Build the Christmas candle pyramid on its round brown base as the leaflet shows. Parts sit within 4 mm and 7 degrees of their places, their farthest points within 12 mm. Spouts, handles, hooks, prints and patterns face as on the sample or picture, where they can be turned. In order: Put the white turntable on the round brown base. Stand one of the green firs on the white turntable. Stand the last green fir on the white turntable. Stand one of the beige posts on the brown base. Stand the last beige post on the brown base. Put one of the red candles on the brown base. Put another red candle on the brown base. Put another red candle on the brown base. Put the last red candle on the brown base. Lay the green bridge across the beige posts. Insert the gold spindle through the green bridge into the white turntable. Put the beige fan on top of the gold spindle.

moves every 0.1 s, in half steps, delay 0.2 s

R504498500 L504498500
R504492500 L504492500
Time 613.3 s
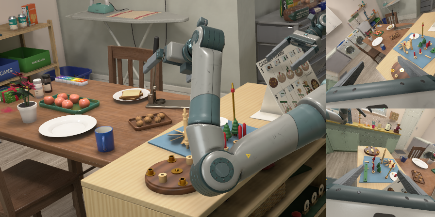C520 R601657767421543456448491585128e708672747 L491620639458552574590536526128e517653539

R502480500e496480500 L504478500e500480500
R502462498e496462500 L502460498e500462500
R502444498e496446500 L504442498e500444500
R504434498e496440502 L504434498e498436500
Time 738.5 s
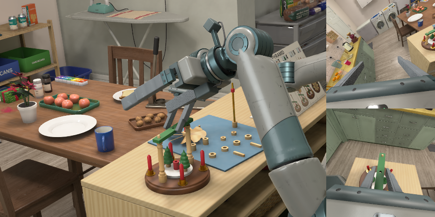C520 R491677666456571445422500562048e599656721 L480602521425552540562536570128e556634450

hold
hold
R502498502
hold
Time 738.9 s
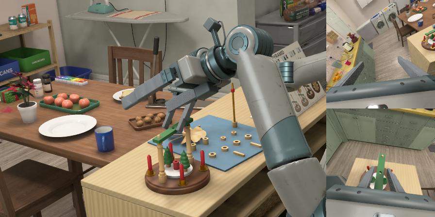C520 R492676666456571445422500562048e599655721 L481601521424552540562536570128e556634450

hold
hold
hold
R506498505
R511498511
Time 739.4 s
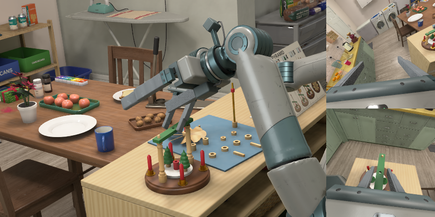C520 R491676666456571445422500562048e599655721 L481601521425552540562536570128e556634450

R520496522
R531496536500502500500e525508516
R542496549
R549496558
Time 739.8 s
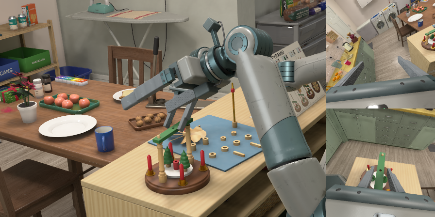C520 R494675669456571445422500562048e602656723 L481601521425552540562536570128e556634450

R549496556
R542494551
R531498536498500500500
R520498522
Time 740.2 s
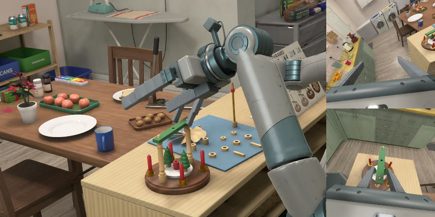C520 R502675678456571446422500563048e610656728 L481601521425552540562536570128e556634450

hold
hold
R504498502
R504498502500500500460
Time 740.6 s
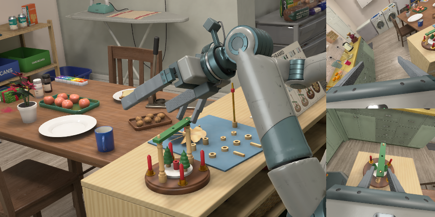C520 R504675681456571445422500563048e613657730 L481601521425552540562536570128e556634450

R504498502500500502460
R504498502500500502464
hold
R502498502500500500500
hold
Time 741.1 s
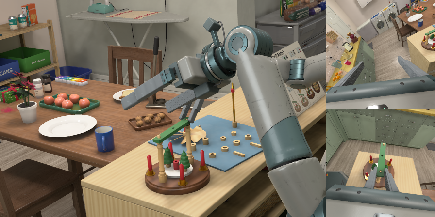C520 R504675681455571445422500563027e613657730 L481601521425552540562536570128e556634450

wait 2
R502506502
R502512502
R502522502
R502532502
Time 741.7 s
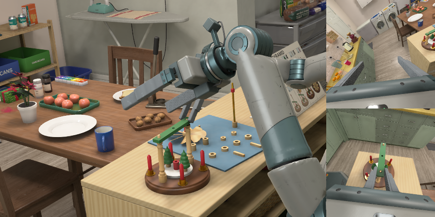C520 R504675681456571445422500563027e613657730 L481601521425552540562536570128e556634450

R502540502
R502542500
R500538496
hold
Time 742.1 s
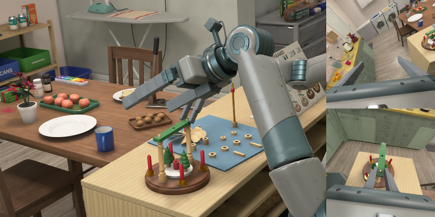C520 R505676682454568443422500563027e615659730 L482601521425552540562536570128e556634450

hold
hold
hold
R504514500
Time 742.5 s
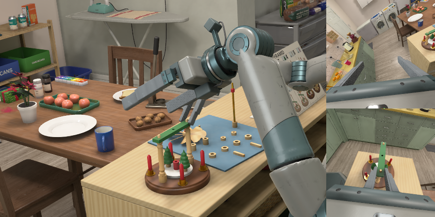C520 R504677681454569444422499563027e614659730 L481601520424552540562536570128e556634450

R504502500504500496521
R504500500
R502490498
hold
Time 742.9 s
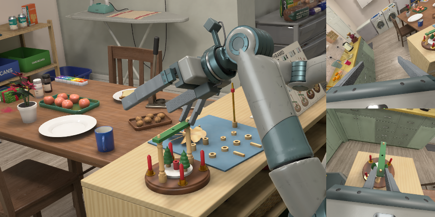C520 R504679681455570445423500563048e614659730 L481601521425552540562536570128e556634450

hold
hold
hold
hold
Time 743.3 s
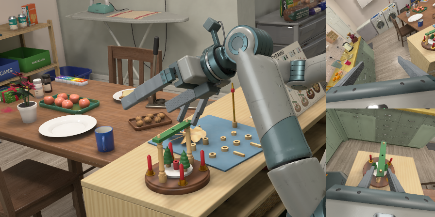C520 R504677681455571445423500563048e614658730 L481601521424552540562536570128e556634450

hold
R506494505
R511486511
R520472524
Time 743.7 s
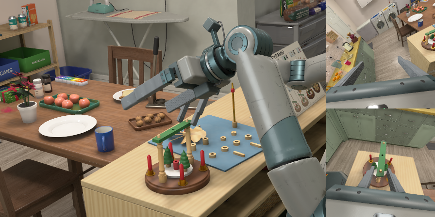C520 R504677681455571445423500563048e614658730 L481601521425552540562536570128e556634450

R531462538500502500500
R545458558500510500500
R557462578500518500497
R566472595500526500500
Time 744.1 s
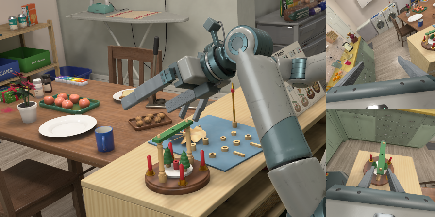C520 R507673686455571446423500564048e618655734 L481601521425552540562536570128e556634450

R571482604498534500497
R574492612498540498500
R574494614498542498500
R576496618498542498500
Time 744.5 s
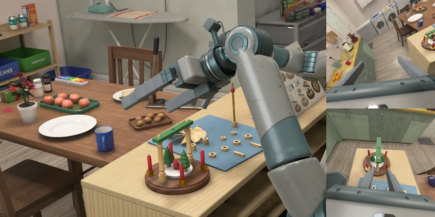C520 R518668702446571454435500576043e635653742 L481601521425552540562536570128e556634450

R576496618498542498500
R578496618498544498500
R578496618500544498496
R578496618500544498500
